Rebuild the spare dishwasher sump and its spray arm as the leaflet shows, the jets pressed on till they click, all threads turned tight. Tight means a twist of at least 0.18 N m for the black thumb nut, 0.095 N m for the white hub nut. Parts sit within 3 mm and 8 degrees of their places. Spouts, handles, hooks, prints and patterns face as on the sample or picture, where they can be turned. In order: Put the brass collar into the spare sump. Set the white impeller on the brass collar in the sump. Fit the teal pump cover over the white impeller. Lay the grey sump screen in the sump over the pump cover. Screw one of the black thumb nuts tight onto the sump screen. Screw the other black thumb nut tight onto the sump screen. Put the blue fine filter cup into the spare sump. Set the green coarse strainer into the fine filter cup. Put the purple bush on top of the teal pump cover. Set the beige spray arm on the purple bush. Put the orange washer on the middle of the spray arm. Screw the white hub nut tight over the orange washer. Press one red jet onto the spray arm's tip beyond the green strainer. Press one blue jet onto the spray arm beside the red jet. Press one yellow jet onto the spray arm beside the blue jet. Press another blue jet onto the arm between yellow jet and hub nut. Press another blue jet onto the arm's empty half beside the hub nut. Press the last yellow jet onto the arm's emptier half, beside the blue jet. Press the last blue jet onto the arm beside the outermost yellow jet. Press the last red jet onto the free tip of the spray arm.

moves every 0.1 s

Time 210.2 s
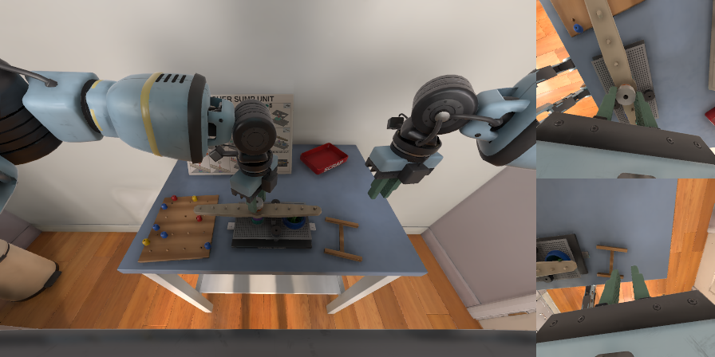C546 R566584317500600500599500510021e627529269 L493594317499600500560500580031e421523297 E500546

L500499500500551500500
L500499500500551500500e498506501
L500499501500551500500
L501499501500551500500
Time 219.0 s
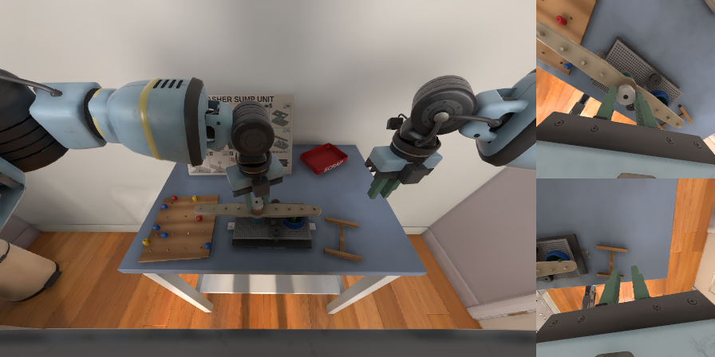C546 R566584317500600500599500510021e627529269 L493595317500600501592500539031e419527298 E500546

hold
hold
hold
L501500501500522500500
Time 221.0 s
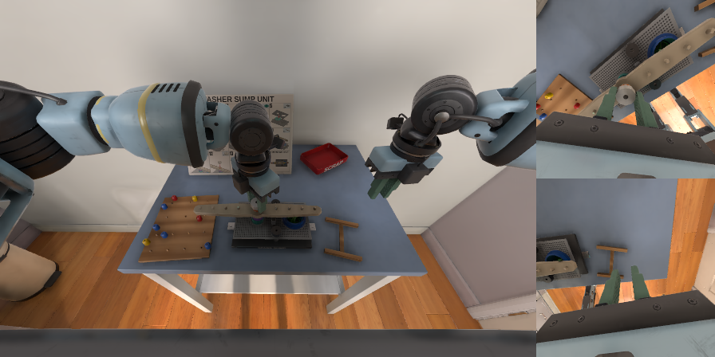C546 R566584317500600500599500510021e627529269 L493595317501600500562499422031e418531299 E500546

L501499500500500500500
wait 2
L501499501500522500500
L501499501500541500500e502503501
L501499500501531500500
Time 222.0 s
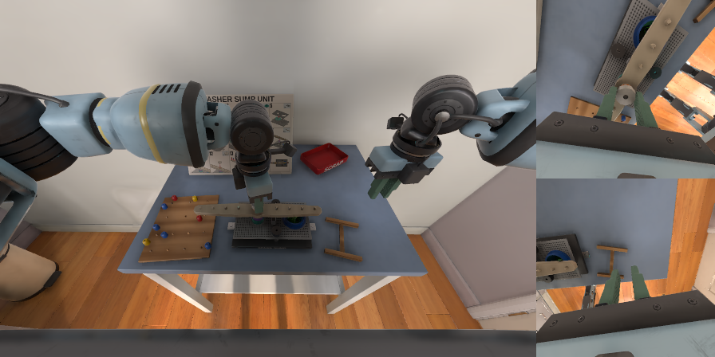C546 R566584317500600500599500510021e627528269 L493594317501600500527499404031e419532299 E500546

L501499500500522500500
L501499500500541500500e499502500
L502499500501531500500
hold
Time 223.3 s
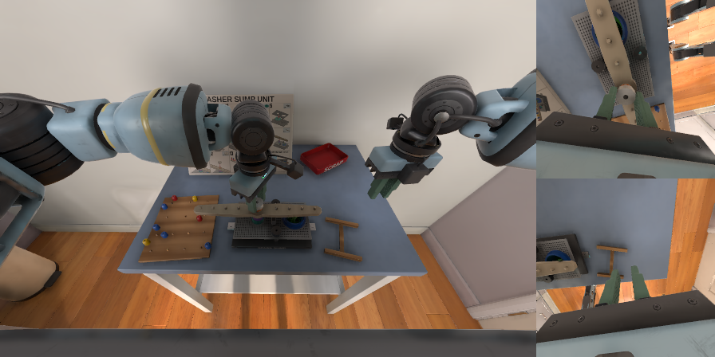C546 R566584317500600500599500510021e627529269 L493595317500600499449499414031e419535299 E500546

L502499500500504499500e499495499
L502499500500522499500
L502499500500538500500
L502499500500530500500
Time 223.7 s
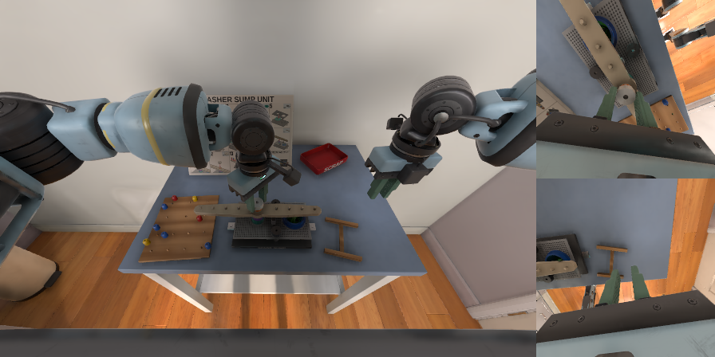C546 R566584317500600500599500510021e627529269 L493595318500600499426499432031e419535299 E500546

hold
hold
hold
L501499500500522499500
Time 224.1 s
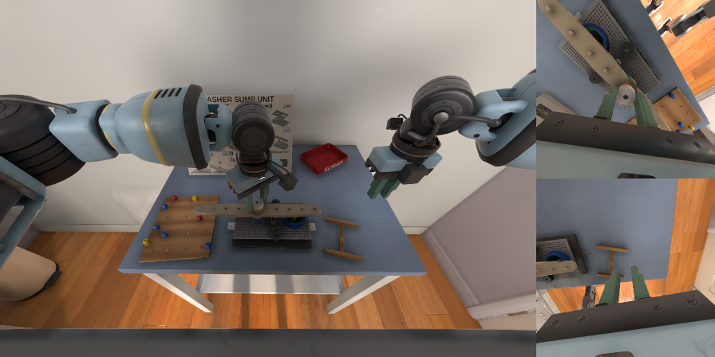C546 R566584317500600500599500510021e627529269 L493595318500600499420499440031e419535299 E500546

L501499500500541500500e499501500
L501499500500531500500
hold
L501499500500502500500
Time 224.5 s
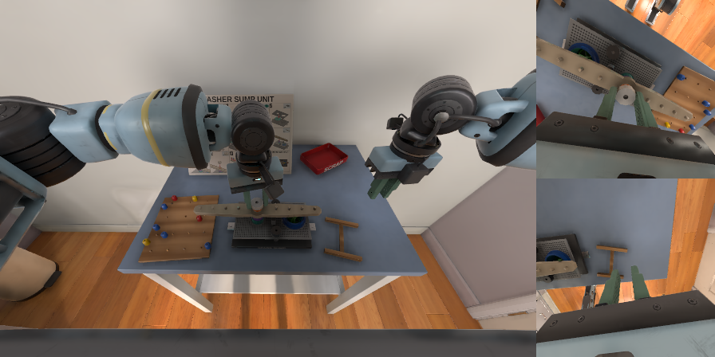C546 R566584317500600500599500510021e627529269 L493595318500600499403500476031e418535299 E500546

hold
hold
L501499500500522500500
L501499500500540500500
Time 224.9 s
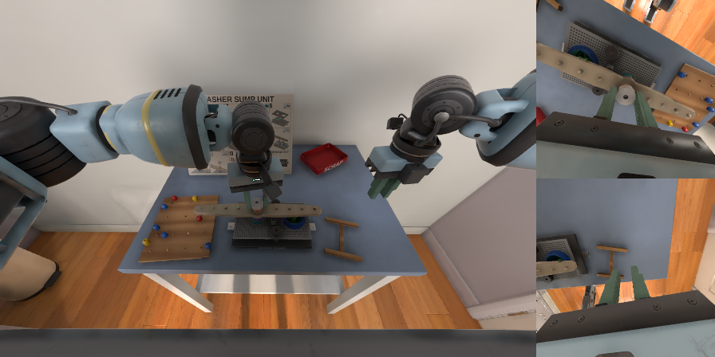C546 R566584317500600500599500510021e627529269 L493595318500600500401500489031e419536299 E500546

L501498500500530500500e500500500
L501498500500512500500
hold
hold
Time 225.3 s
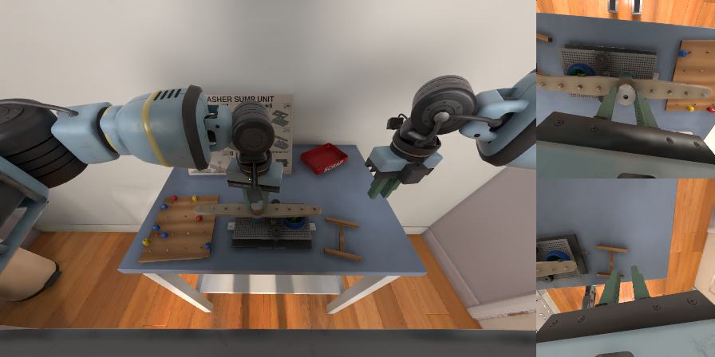C546 R566584317500600500599500510021e627529269 L493595318500600500401500517031e418536299 E500546

L501498500500522500500
L501498500500541500500
L501498500500531500500e501499500
L501499500500512500500
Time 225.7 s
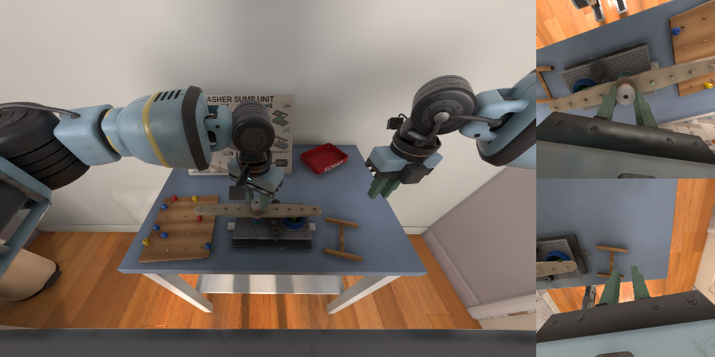C546 R566584317500600500599500510021e627529269 L493595318500600500415500552030e419537299 E500546

hold
hold
L501499499500512500500
L501499499500523500500
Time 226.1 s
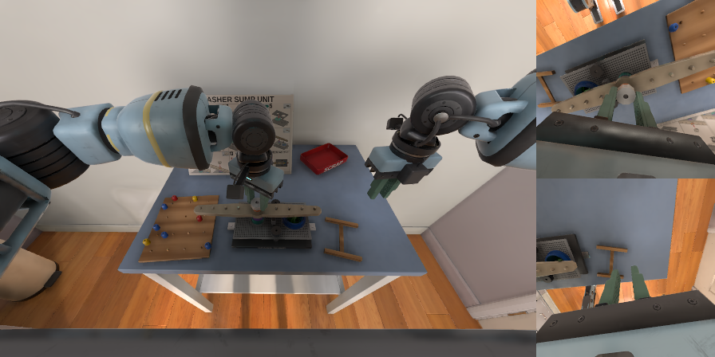C546 R566584317500600500599500510021e627529269 L493595318500600500417500555030e419537299 E500546

L500499500500519500500
L500499500500509500500
hold
hold
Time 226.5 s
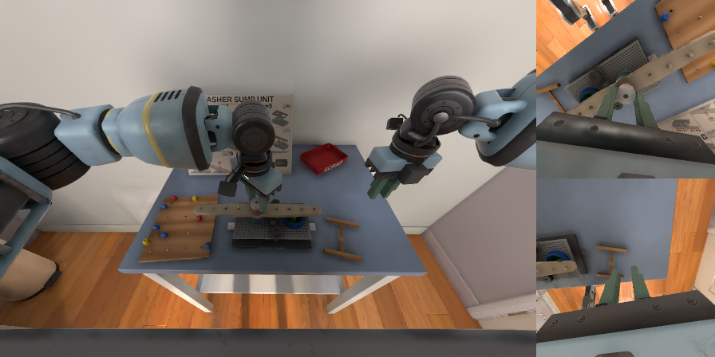C546 R566584317500600500599500510021e627529269 L493595318500600500429500570031e418538299 E500546

hold
hold
L500499499
L500498499
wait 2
L500498499500502500510
L500498499500502500508
hold
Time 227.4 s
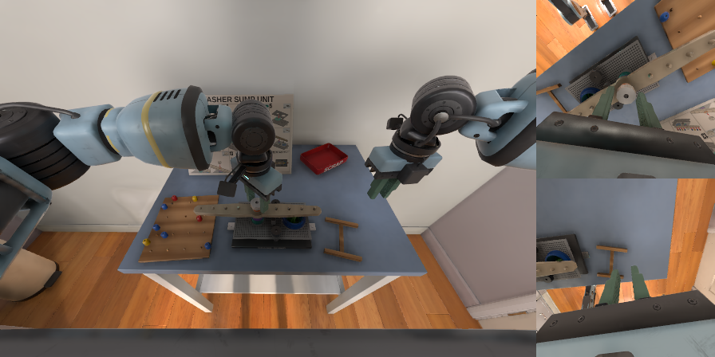C546 R566584317500600500599500510021e627529269 L493594317500600500429500571039e418537299 E500546

hold
hold
hold
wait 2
L501501500
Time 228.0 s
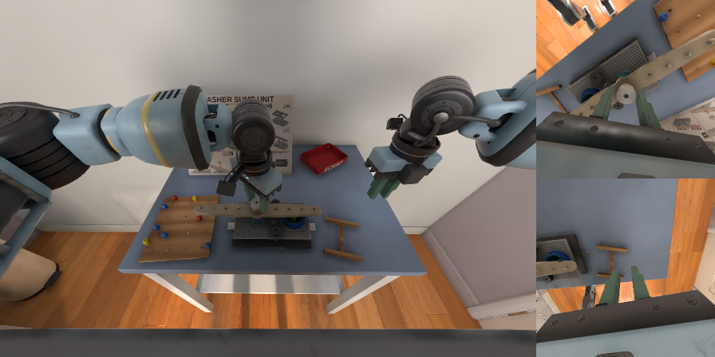C546 R566584317500600500599500510021e627529269 L493594317500600500430500571039e418537299 E500546

hold
L500501500
hold
hold
R512499500 L497491501500497500500
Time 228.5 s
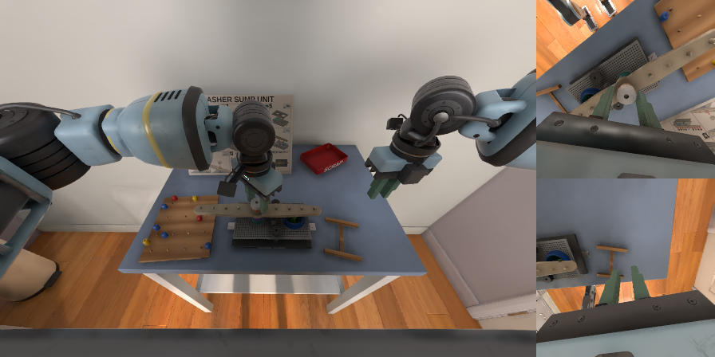C546 R567584317500600500599500511021e627529269 L493594317500600500430500571039e419538299 E500546

R526499500 L491483503500494500490
R537499500 L479484507500489500500
R540500500 L467492510499484500500e472493491
R532500500 L461499513500482500500
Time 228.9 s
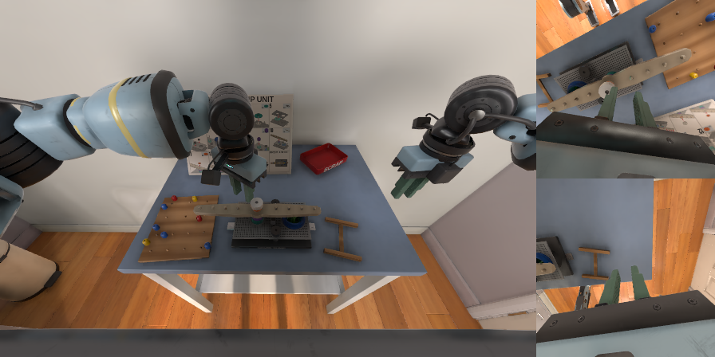C546 R580584317500600500599500510021e633532261 L485589320500600500419500559029e411534297 E500546

R521501501 L459504514500482500500
R511500501 L459509514500483500500
L459512514500483500500
L459513514500482500500
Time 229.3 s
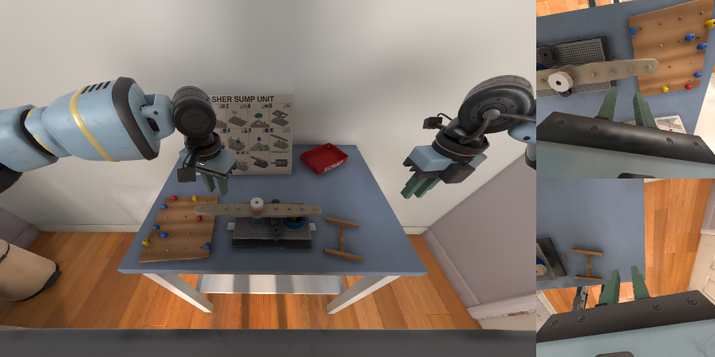C546 R586584317500600500599500510021e636533257 L465593327500600500405500533029e398537292 E500546

L459513514500482500500e476504486
L460513514500482500500
L460512514500482500500
L459514513500482501500
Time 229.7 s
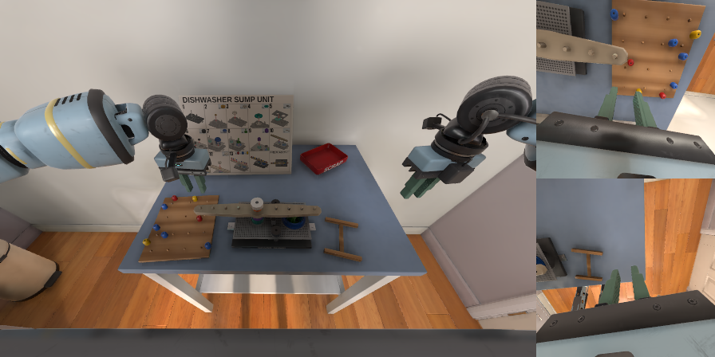C546 R586584317500600500599500510021e636533258 L447599333500600499400500506029e388540286 E500546

L459513514500483501500
L460513514500483500500
L460513514500482500500e486504488
L462515513500482500500e489503490
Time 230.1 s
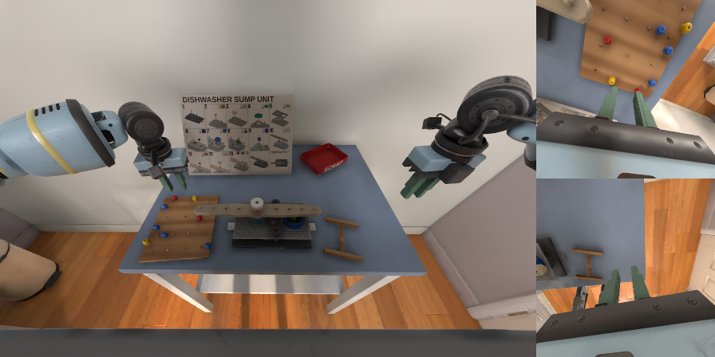C546 R586584317500600500599500510021e636533258 L429605339500600499402500479029e381542280 E500546

L467515512500484500500
L478516508501489500500
R500501500 L491516503501494500500
L498510501
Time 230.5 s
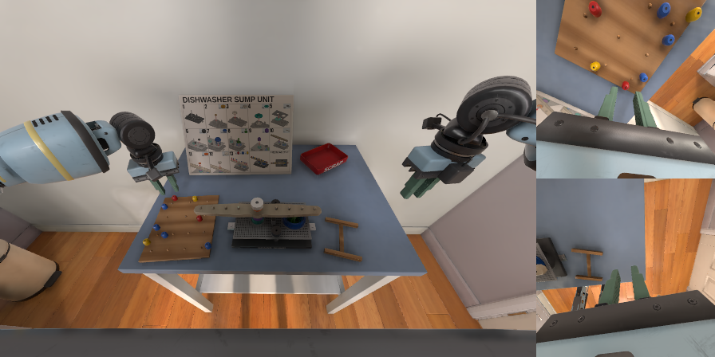C546 R586584317500600500599500510021e636533258 L421612341500600500406500465029e379545278 E500546

L500503500
hold
hold
hold
L500510500
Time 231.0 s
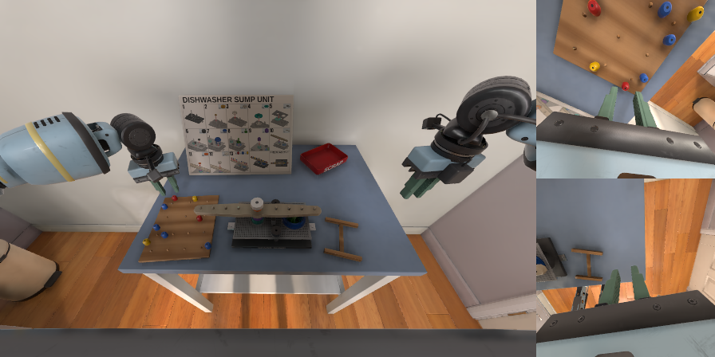C546 R586584317500600500599500510021e636533258 L421612341500600500406500465029e378546278 E500546

L500519500
L500521500
L501516501
L501509500
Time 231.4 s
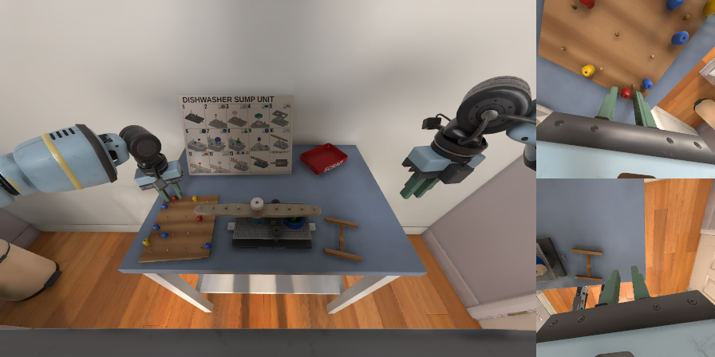C546 R586584317500600500599500510021e636533258 L421619341500600500406500465029e379549278 E500546

hold
L500500500
hold
L500500500500500500479
hold
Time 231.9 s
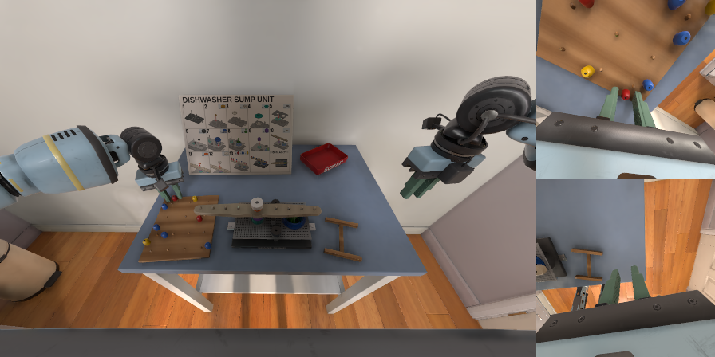C546 R586584317500600500599500510021e636533258 L421620341500600500406500465019e379550278 E500546

hold
hold
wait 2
L504488499500496500500
L511477497500492500500
